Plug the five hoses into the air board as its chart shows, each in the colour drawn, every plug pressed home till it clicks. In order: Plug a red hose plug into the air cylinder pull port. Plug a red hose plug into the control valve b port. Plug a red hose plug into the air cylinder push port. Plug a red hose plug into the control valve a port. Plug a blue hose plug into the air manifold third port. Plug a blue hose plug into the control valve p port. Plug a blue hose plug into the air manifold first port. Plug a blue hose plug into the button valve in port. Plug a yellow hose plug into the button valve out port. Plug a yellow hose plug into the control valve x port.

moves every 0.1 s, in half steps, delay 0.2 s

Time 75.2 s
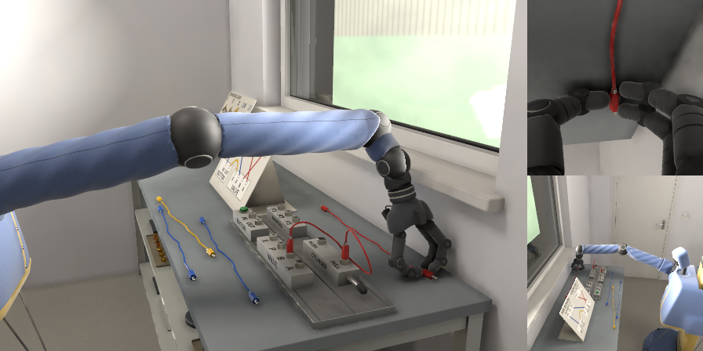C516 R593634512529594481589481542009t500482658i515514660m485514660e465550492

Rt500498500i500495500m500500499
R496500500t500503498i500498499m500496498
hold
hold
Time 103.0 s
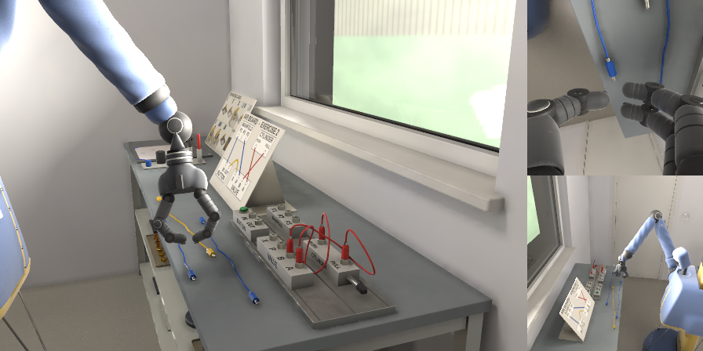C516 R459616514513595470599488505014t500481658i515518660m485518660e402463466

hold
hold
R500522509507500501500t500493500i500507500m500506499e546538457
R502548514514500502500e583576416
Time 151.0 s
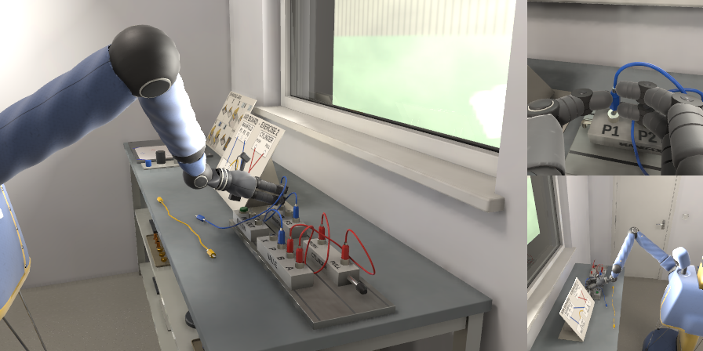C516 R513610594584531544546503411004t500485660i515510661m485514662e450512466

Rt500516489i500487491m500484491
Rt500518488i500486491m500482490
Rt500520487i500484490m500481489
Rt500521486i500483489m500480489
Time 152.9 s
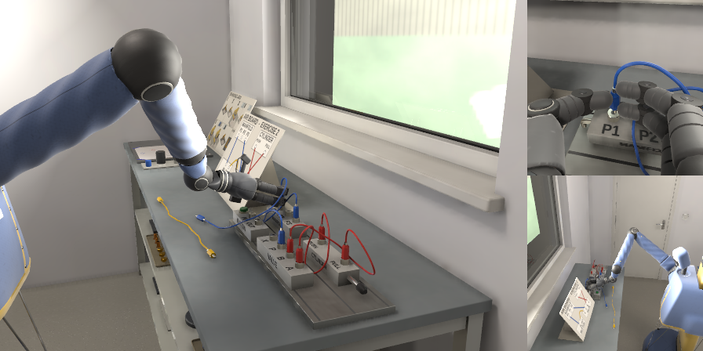C516 R513611595584531544546503411004t500485660i515510661m485514662e451513466

Rt500517489m500483491
Rt500518488i500485490m500482490
R497502503t500520486i500484489m500480489
R498500505t500521485i500483488m500479488
hold
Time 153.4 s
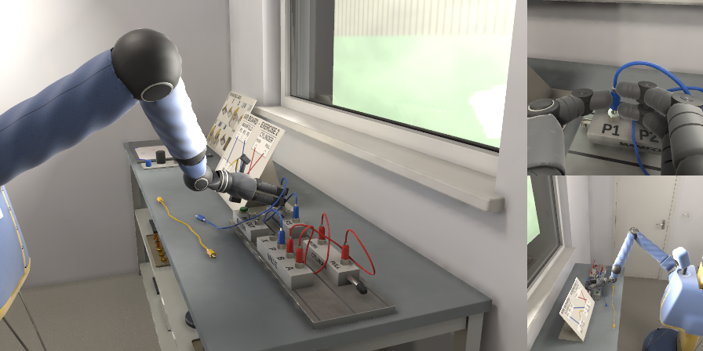C516 R513611595584531544546503411004t500485660i515510662m485514662e451514466

R501496502t500520487i500484490m500481489
R501494502t500520486i500484489m500480488
R498496501t500518488i500485490m500482490
R496500502
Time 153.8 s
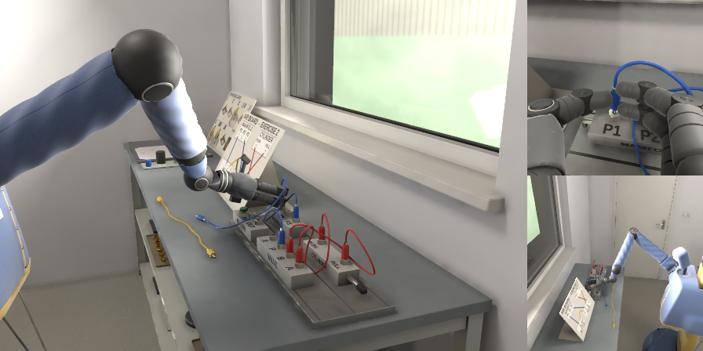C516 R513611595584531544546503411004t500485660i515510662m485514662e451514467

R496504502t500516490i500487492m500484491
hold
R498504501t500517489i500486491m500483491
R501502502t500519488i500485490m500482490
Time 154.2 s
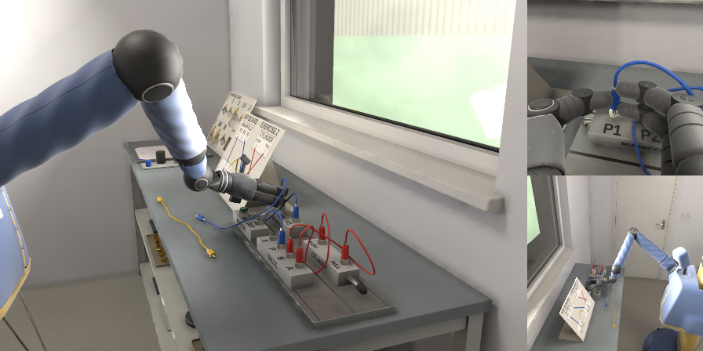C516 R513612595584531544546503411004t500485660i515510662m485514662e451514467

R501502502t500520486i500484489m500480489
R498504501500500500500t500521485i500483488m500479488
R498504501501500502500
R499506503500500504500
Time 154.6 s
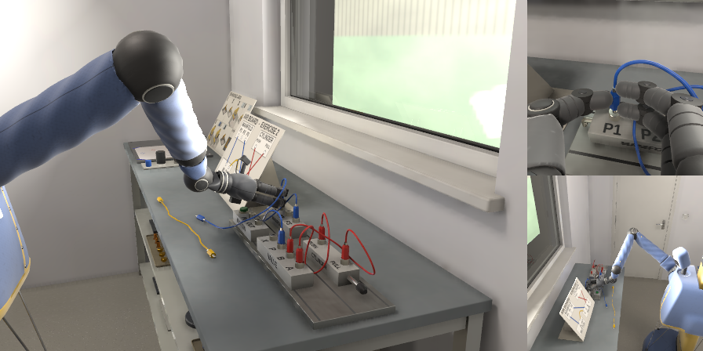C516 R513612595584531544546503411004t500485660i515510662m485514662e451514467

hold
R496504502
R496508502
R496510502
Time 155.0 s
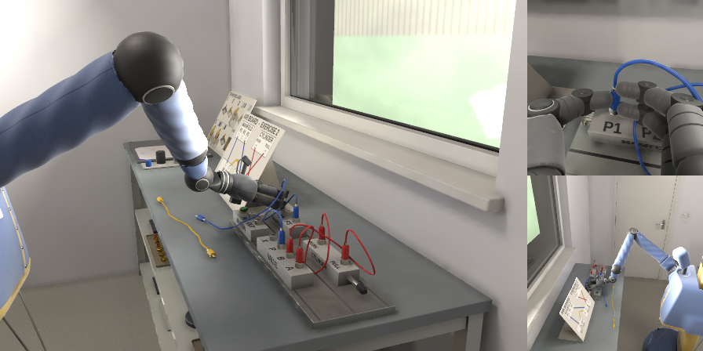C516 R513613595583533544545504411004t500485660i515510662m485514662e451515466

R496510502
R496512502
R496514502499500503500
R496514502
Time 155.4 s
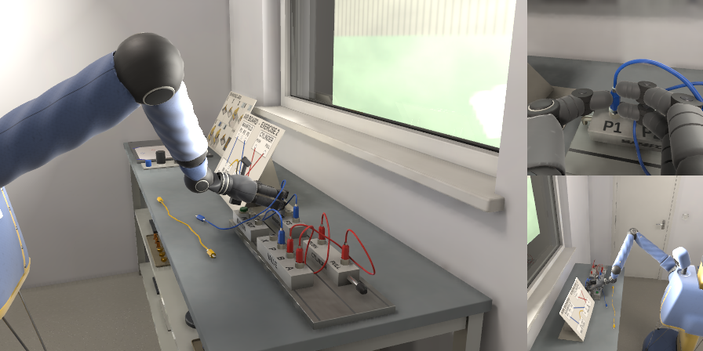C516 R513614595584532544545504411004t500485660i515510662m485514662e452515467

R499512503
R496510502
R496512502499500498500
R496514502
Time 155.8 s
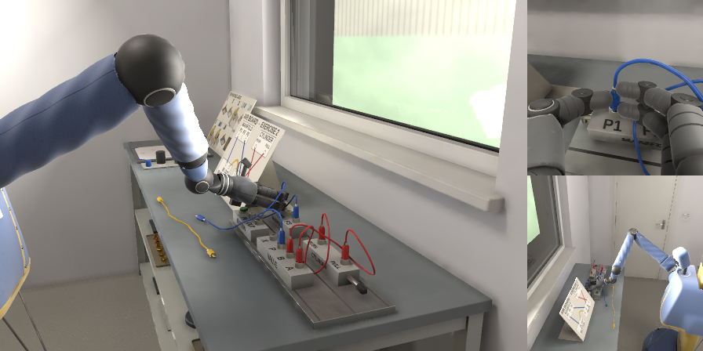C516 R513615595583533544545505411004t500485660i515510662m485514662e452516467

R498516501
hold
hold
R499498503500500500500
hold
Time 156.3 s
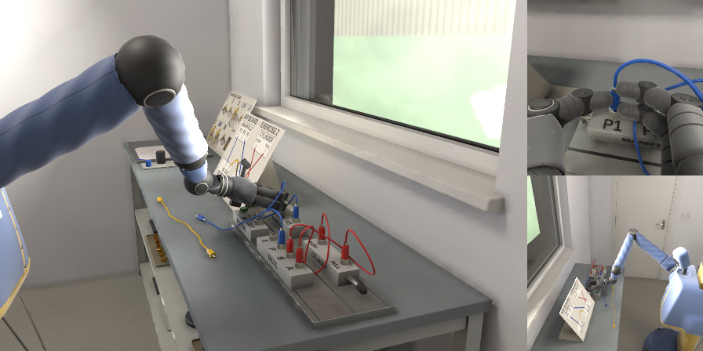C516 R513615595584532544545504411004t500485660i515510662m485514662e452516467

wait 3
R498496501m500480488
R498494501t500514490i500490492m500486492
R499490503t500503496i500500496m500496496
R496484502t500496499i500507498m500503498
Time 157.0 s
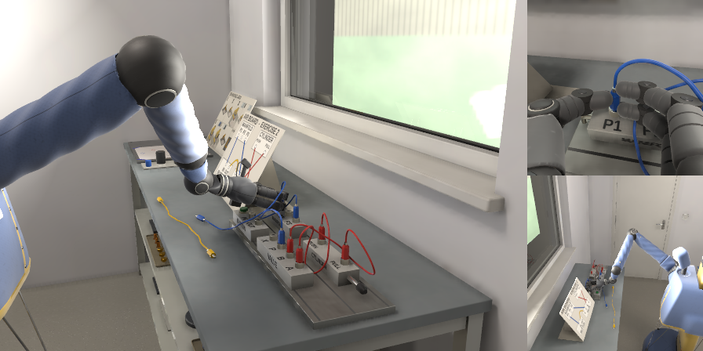C516 R513615595584532544545505411004t500485660i515510662m485514662e452516466

R487480495t500495499i500508499m500504498
R473478488i500508501m500504499
R460476481t500498500i500504501
R450474477499502503500i500501500m500501500
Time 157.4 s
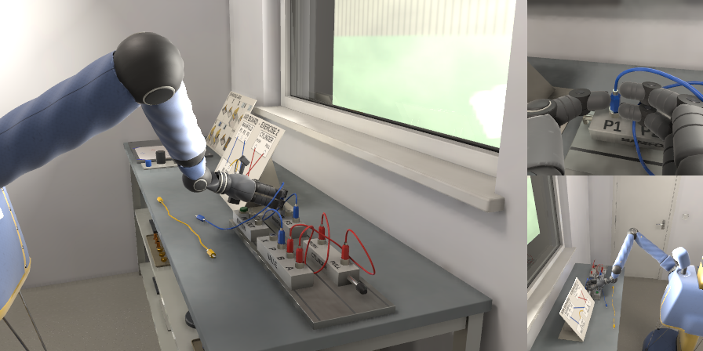C516 R511611594584532544545505411013t500481659i515517660m485517660e451514465

R448472478500508511500e479464507
R449470484504516523500e472450530
R452474491504524533500e472448544
R456478496505530540500
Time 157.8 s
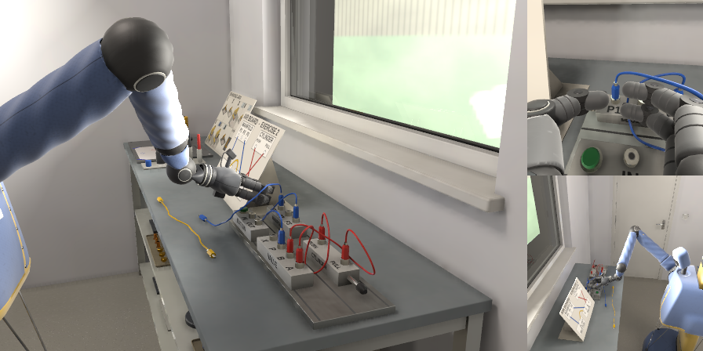C516 R501607589583536542542508410015t500481658i515518660m485518660e448509464

R459484501504532542500
R458488504504532542500
R454490510504532542500
R456492515504532542500
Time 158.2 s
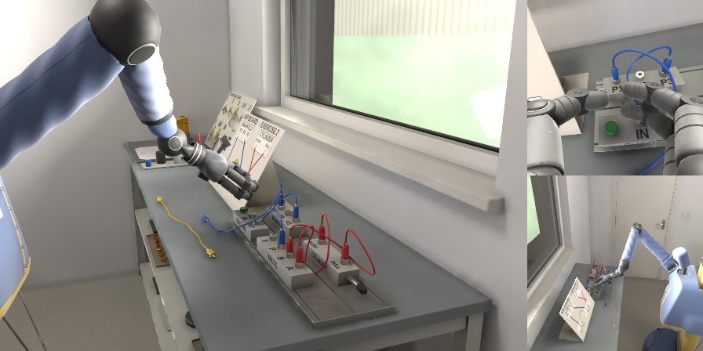C516 R492603588577557528519522404015t500481658i515518660m485518660e442499471

R458498519505530544500
R459500521506530543500e504506523
R462502522506530543500e508510523
R461502525506530543500e501500526
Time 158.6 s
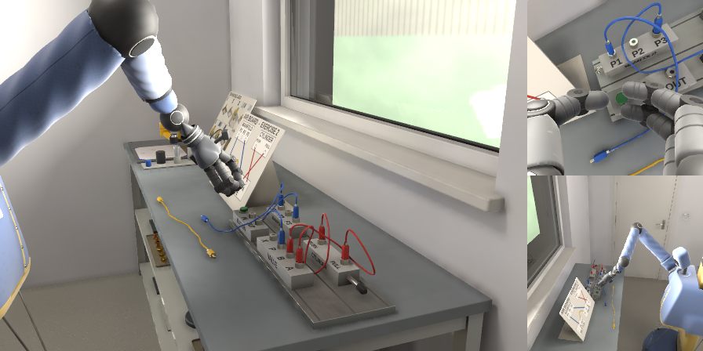C516 R482604591558580515486528405015t500481658i515518660m485518660e440496478

R463506525506528543500e495494527
R463506525506528543500
R465506525506528543500
R467510524506530543500
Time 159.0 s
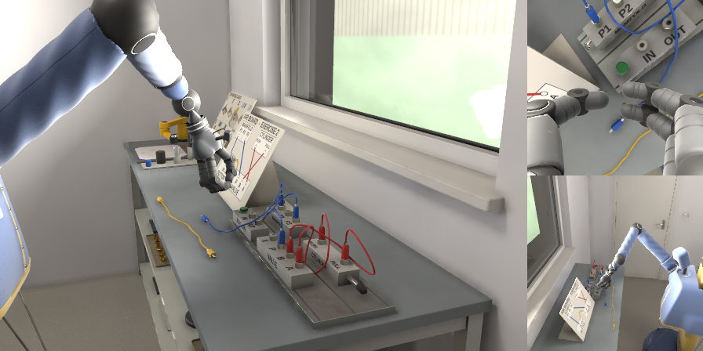C516 R474605595537592509461525412015t500481658i515518660m485518660e439495482

R467512524506530543500
R466514522506528543500
R468516521506528543500
R470520520508530542500
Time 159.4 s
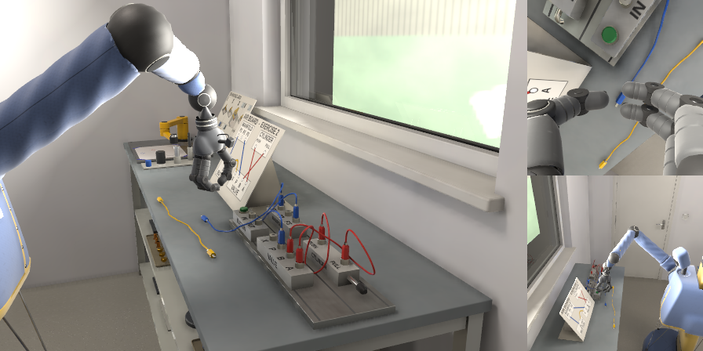C516 R467608599509599509436513424015t500481658i515518660m485518660e445503484

R470524520507530541500e541574484
R471530518507526539500
R467532519505516526500
R469534519504508514500
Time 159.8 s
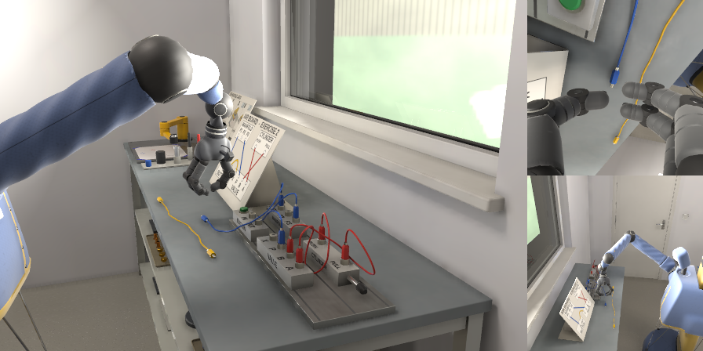C516 R459613603482597516420495441015t500481658i515518660m485518660e453516482

R477520513
hold
R498498501500500500500
hold
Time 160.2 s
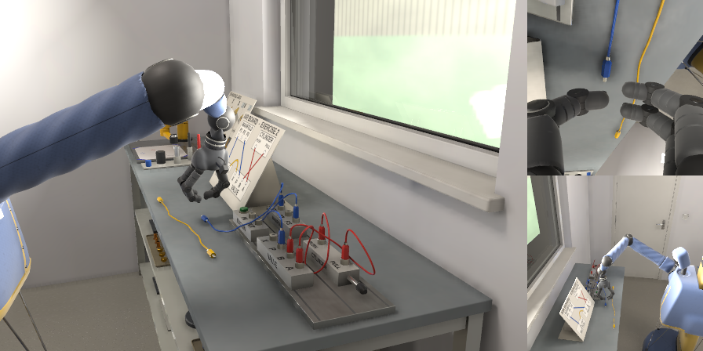C516 R454619606474595519417488445015t500481658i515518660m485518660e458527481

R501502502500502500500t500496500i500504500m500504500
R508522499500510500500t500495500i500505500
R515544493500520500500t500496500m500504500
R515556493500524500500
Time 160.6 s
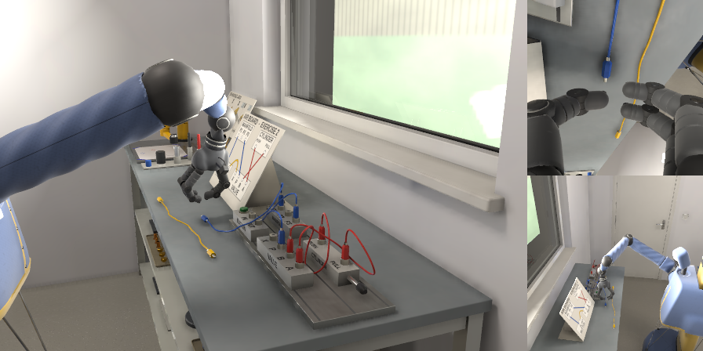C516 R455620606474594520416488446018t500479658i515519660m485519660e458527481

R509558496500522500500
R503550497500514500500e513536490
R500536500
R498518501
